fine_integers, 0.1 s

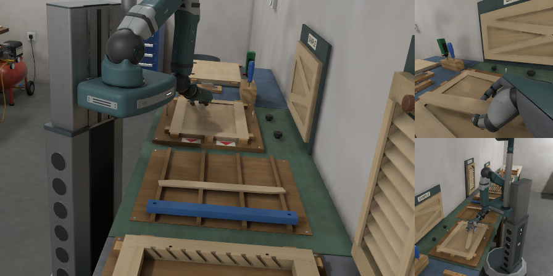R 77 478 69, -47 55 -69, 77 63 -1, 19, tips 14 24 124, 16 70 125, 6 45 63. Base. Camera 905 -1125 643, -40 84 -37, 88 46 8
7750,47781,6929,-10221,-21405,-4197,1850,1432,2372,12354,1557,6971,12459,650,4474,6300,0,0,0

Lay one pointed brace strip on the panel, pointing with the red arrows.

7761,47741,5619,-10231,-21398,-4218,358,1509,3365,12156,1663,6022,12258,649,4425,6363,0,0,-1
